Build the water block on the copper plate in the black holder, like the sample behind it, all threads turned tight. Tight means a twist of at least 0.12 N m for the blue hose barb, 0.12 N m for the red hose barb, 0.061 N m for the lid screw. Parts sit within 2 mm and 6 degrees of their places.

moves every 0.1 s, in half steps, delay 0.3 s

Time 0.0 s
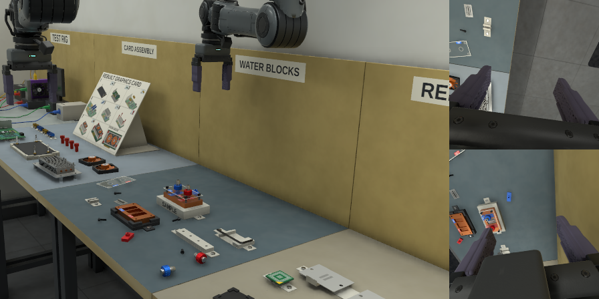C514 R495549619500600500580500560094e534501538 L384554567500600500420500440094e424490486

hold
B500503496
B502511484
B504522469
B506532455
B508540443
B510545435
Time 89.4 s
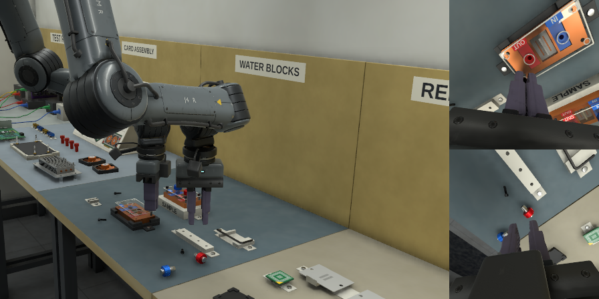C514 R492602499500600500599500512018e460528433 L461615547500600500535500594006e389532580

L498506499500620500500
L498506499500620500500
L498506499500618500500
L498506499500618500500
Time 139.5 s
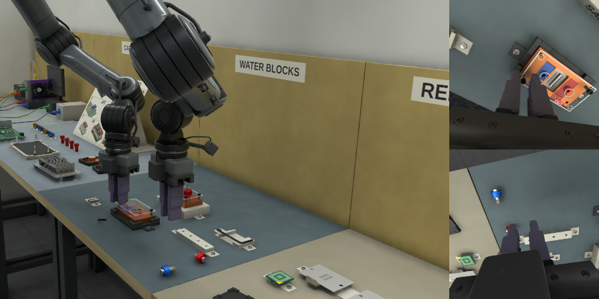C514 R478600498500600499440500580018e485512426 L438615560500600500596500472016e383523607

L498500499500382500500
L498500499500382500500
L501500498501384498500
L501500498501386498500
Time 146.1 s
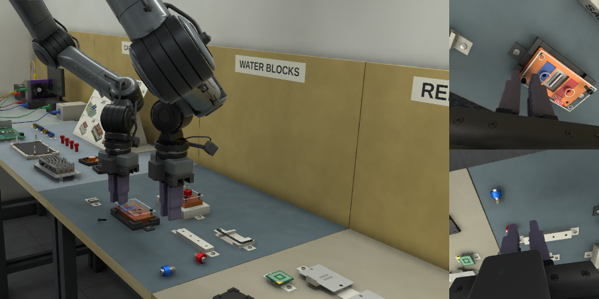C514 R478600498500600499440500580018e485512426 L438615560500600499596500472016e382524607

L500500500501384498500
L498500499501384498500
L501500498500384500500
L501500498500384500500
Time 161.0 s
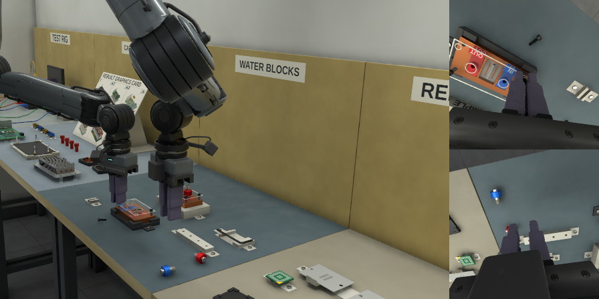C514 R478600498500600499440500580018e485512426 L438615560500600500417500556007e354537572

L503500500500616500500
L503500500500618500500e544486562
L504500498500618500500
L504500498500616500500
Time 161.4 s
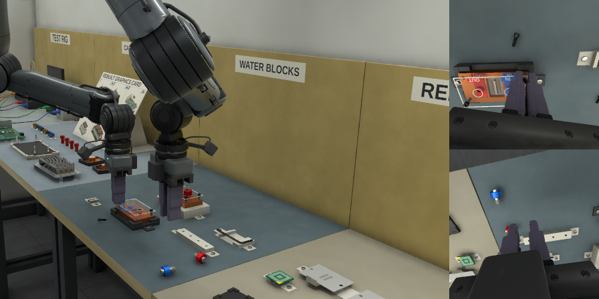C514 R478600498500600499440500580018e485512426 L438615560500600500479500598007e360536581

L503500497498616499500
L503500497498618499500
L503500497498616499500
L503500497498616499500
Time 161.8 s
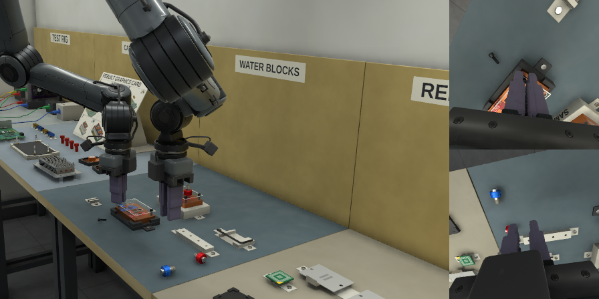C514 R478600498500600500440500580018e485512426 L438615560499600500562500579007e370531595

L501500496500618500500
L501500496500618500500
L501500496498618499500
L500500497498618499500
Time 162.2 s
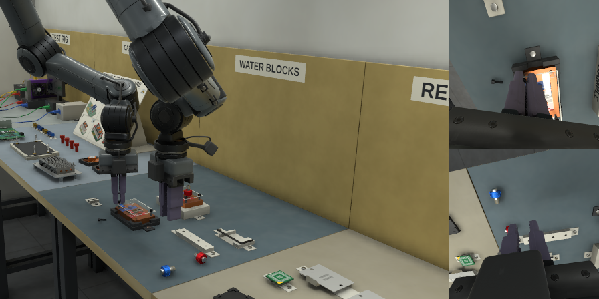C514 R478600498500600500440500580018e485512426 L438615560500600500600500503007e380525605

L501500498500616500500
L501500498500616500500
L501500498500616500500
L501500498500616500500
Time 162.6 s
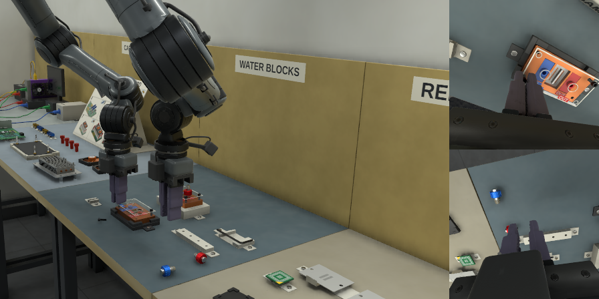C514 R478600498500600499440500580018e485512426 L438615560500600500566500425006e390518611

L500500497500616500500
L498500499500616500500
L498500499500616500500
L498500499500616500500
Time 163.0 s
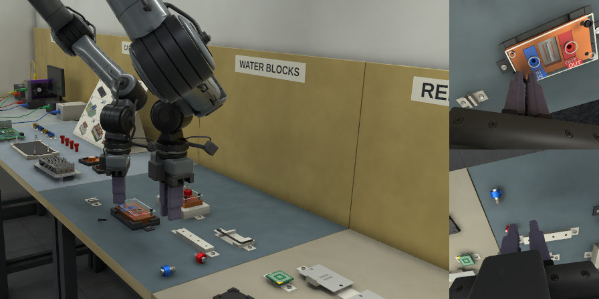C514 R478600498500600500440500580018e485512426 L439615560500600500484500401006e400511614

L498500499500616500500
L499500502502616501500
L499500502502608501500
L500500500500568500500
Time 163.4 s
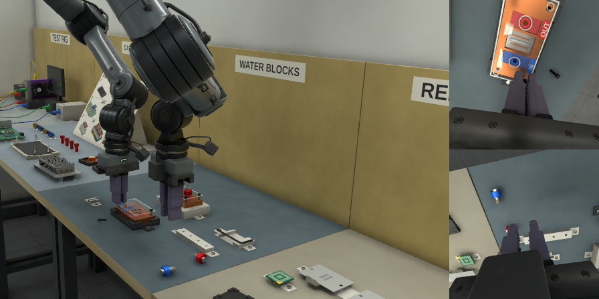C514 R478600498500600499440500580018e485512426 L438615559500600500414500448007e410503615

hold
L500500500500504500500
hold
R497500503 L500500500500500500510
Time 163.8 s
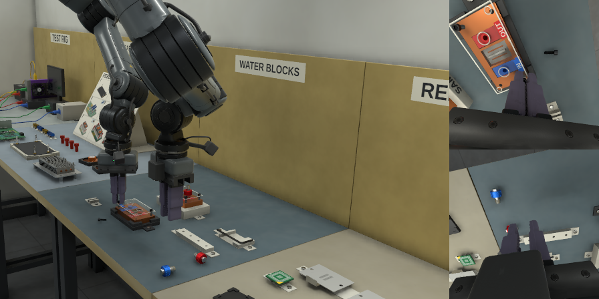C514 R478600498500600499440500580018e485512426 L438615560500600500400500498006e416497613

R487496518
R474494536e505518537
R464492551e518518556 L500492500
R462490555e526516568 L500482500500496500500
R468492546e524510561 L500474500500470500500
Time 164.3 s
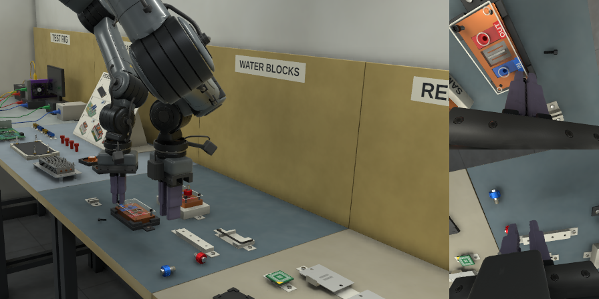C514 R476599501500600500440500580018e485514430 L438615560500600500400500498006e416497613

R478494531e518504546 L497476497500440500496
R487498515e510500525 L491480489500424500500
L485484487500418500500
L482490484500416500500
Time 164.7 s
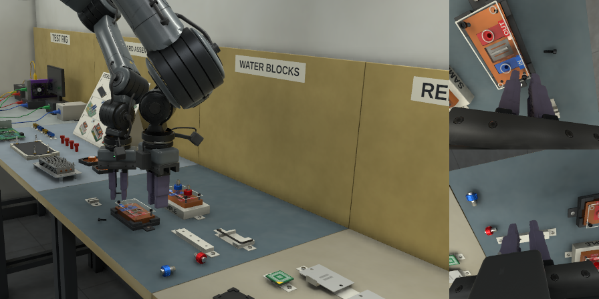C514 R468597511500600500440500580018e490517443 L438611560500600500402500482016e414498616

L479496481500414500500
L476500479500414500500
L474504478500416500500
L474506478500418500500
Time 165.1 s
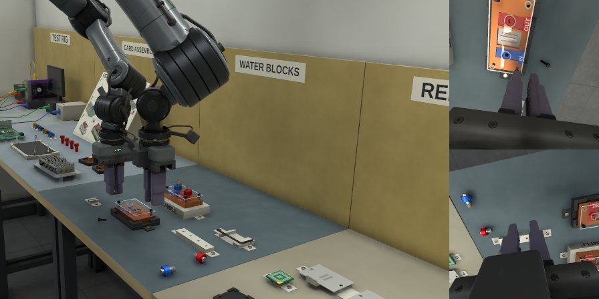C514 R467597512500600499440500580018e490517444 L435608557500600500431500428012e406504617

L474506478500424500500
L480504483500440500500
L488502489500460500500
L494502495500480500500
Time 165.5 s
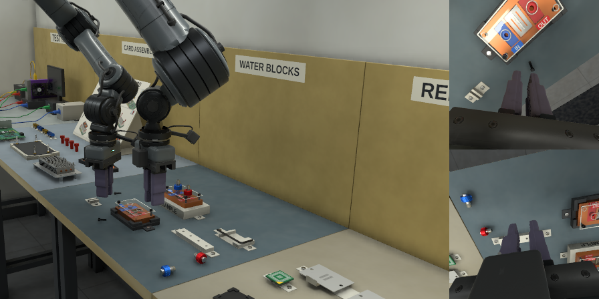C514 R467597512500600499440500580018e490517443 L429609552500600500487500401012e397512615

hold
hold
hold
R490496515e508502521 L517520502500490500497
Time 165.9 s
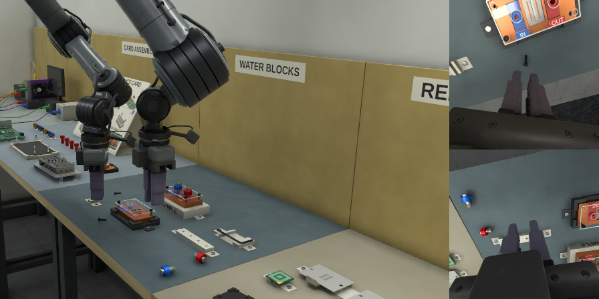C514 R467597512500600499440500580018e490517443 L427610550500600499513500401012e394514613

R481494528e514502542 L531542504500478500500
R479494532e517498547 L530548505500480500500
R482496524e515494540 L519546503500486500500
R489498512e510496522 L510542501501492498500
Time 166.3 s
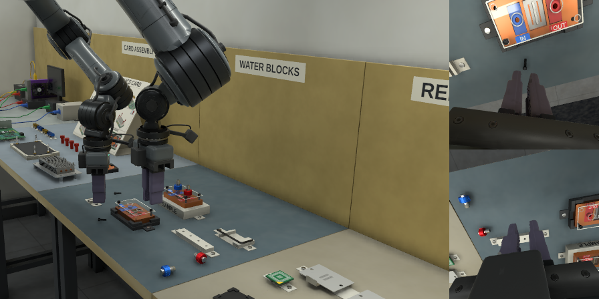C514 R465597515500600500440500580018e492517448 L430614550500600500521500402012e395516611

L503538500
L498522499
hold
L502500501
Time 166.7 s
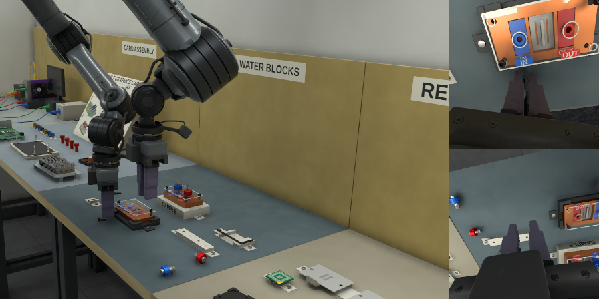C514 R463596519500600500440500580018e494516453 L433624550500600500527500404009e396518607

L502500501500500500491
hold
hold
hold
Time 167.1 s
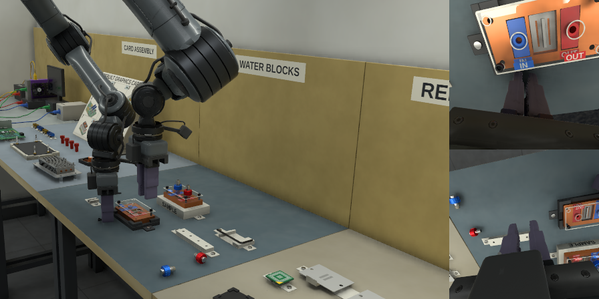C514 R463596519500600499440500580018e494516453 L433625550500600500527500404009e396518607

hold
hold
hold
hold
L500482500497492497500
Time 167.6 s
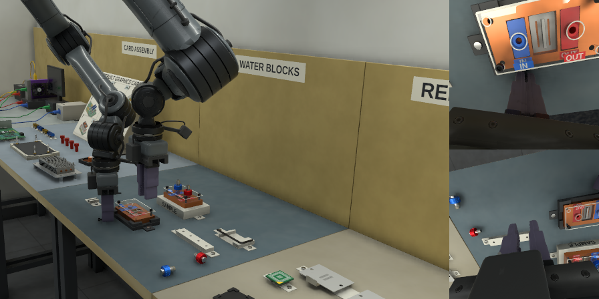C514 R463596519500600499440500580018e494516453 L433624550500600500527500404002e396518607

L500466500495482493500
L499464502488460487500
R497500503502500501500 L498470499480440480500
R487498512509498502500e506492490 L497470500475432480500
R476496521517496505500e505490473 L501470498472430481500
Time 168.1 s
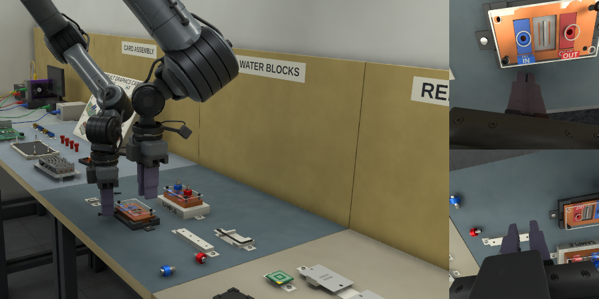C514 R463596519500600499440500580018e494516453 L433619550506600496542494410002e390517612

R467492535529496507500e498490451 L504470498468430482500
R453490544539494510500 L504470498464432484500
R445486553546492511500 L506472500461434487500
R444484557550492510500 L508472499458434490500e432492507
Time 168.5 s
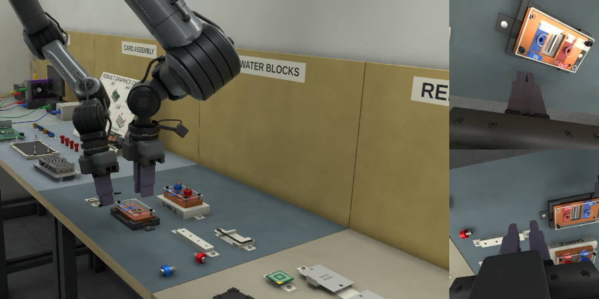C514 R458595523496599512438488578018e494515448 L433612550525595484579470446002e371516620

R447486560552494508500 L510472498454436492500e439492502
R451488558550494507500 L511474499451440492500e443494498
R462500549544494507500 L513476501450444493500
R476512540536496505500 L514476499450448496500
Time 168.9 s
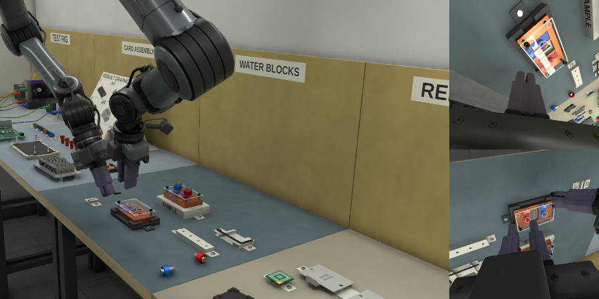C514 R446592535487589544436458565018e490513436 L435606550544586472589455502002e355514621

R489516528524498503500 L513482498459460498500
R494516519514500502500 L510490498472474499500
R497516516 L506494500484488500500
R495514514503500500482 L503498500
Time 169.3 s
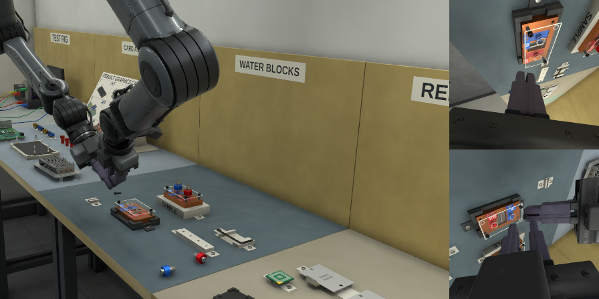C514 R440594544482574565437441550018e485516434 L438601550559572464578462550002e346514620

R496508510
hold
hold
hold
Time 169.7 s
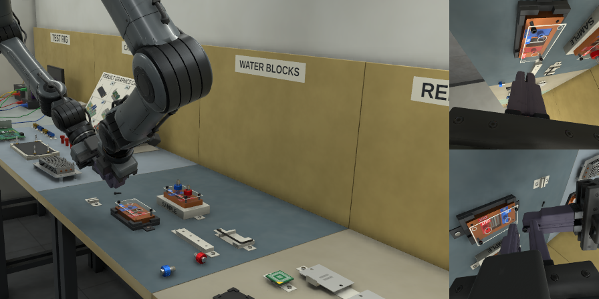C514 R439597547482572567437439548016e484518436 L438600550561570462575466557002e345514619

hold
hold
hold
L500500500500500500516
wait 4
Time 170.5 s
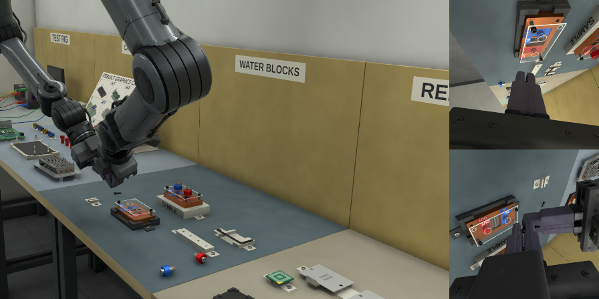C514 R439597547482572567437439548007e484518436 L439600550561570462575466557002e345514619

hold
L493492505504504501500
L481478513511508502500
R503500497497490492500 L472476529524520503494
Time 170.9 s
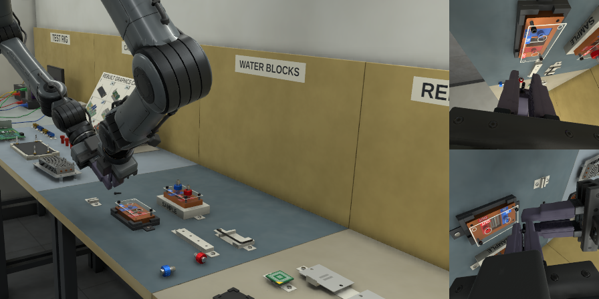C514 R439597547482572567437439548007e484518436 L439600550561570462575466557018e345514619

R509500492494476476500 L472484547539536505500
R519502490489458461500 L480498562547546507500
R522508490485442450500 L485514572549552508500
R524510491484432446500 L488524577546554511500
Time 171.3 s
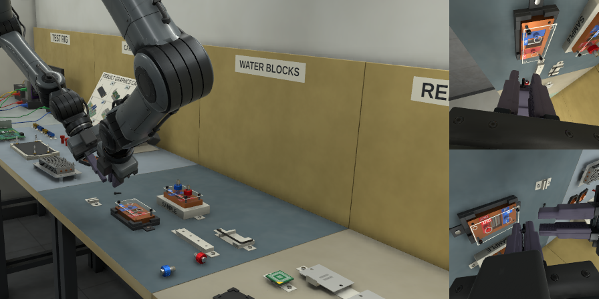C514 R440597546483574564428446543007e486518437 L433596556553577466583459538013e344508625

R522512490483428450500 L490526581543556514500
R524512491480426453500 L489526579541560517500
R524512491479422457500 L489526579537560519500e561484519
R521512492478420462500 L488526580532560521500e563484516
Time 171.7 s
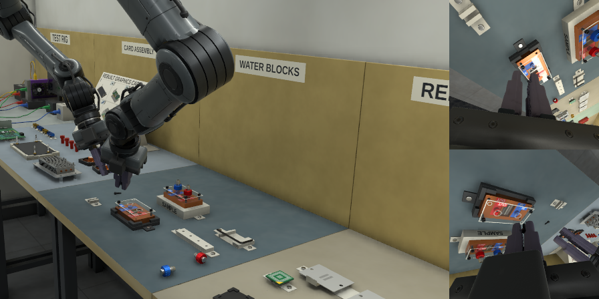C514 R445599544487587548402482504007e494515447 L430600572535591478591461487012e351503631

R521514492477420466500 L489526579530562521500e563488510
R517516493477418472500 L490524569524556521500
R512518492476416476500 L492518557520546520500
R508520494475420480500 L494512543512534516500
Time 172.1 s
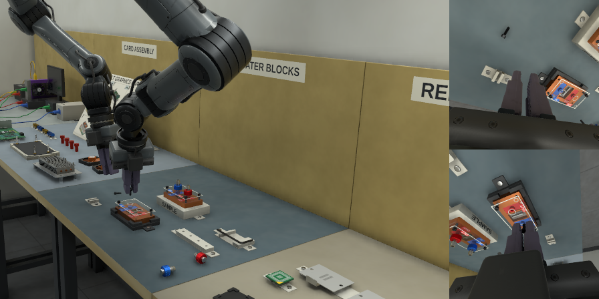C514 R450602542492596527415508448007e500511464 L428606590514599491577483439012e364499634

R504520498475428486500 L495508527508522509500
R500518500480444490500 L495506514503512505500
R498514499488466495500
R500514497493484499500
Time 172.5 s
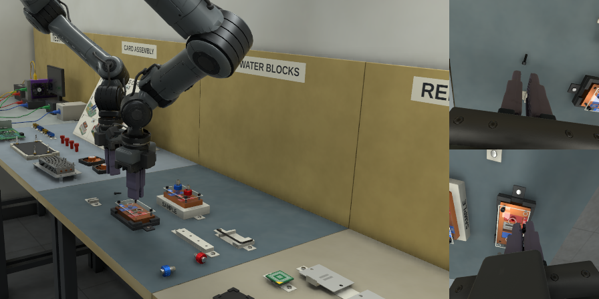C514 R453606541498600506462505408007e500509484 L426609600501600499559499419012e372498635

R501516498497496500500
R499512502
hold
hold
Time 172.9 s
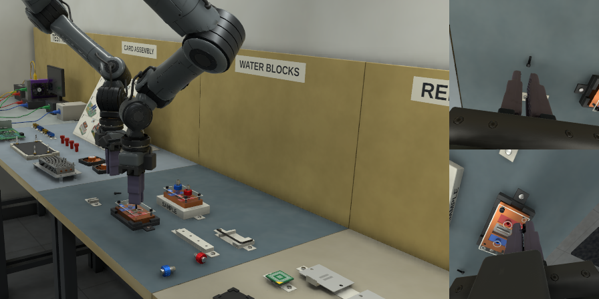C514 R453609541500600499478499403007e498509490 L426609600500600500557500418012e373498634

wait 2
R501500498
hold
R501504498
R500510500
